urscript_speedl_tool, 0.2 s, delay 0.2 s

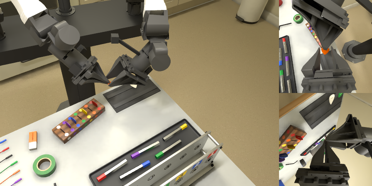R -72 599 565, 75 58 -32, 65 -71 27, 1. L -60 596 567, -63 73 -27, -34 5 94, 36. Camera 709, 5 76 65, 100 -6 0

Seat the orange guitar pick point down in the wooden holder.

speedl(in_tool([-0.024, -0.041, 0.023, 0.28, 0.14, -0.39]), a=5) # right
rq_move(255) # right
speedl(in_tool([-0.033, 0.025, -0.036, -0.05, -0.26, 0.54]), a=5) # left
rq_move(134) # left
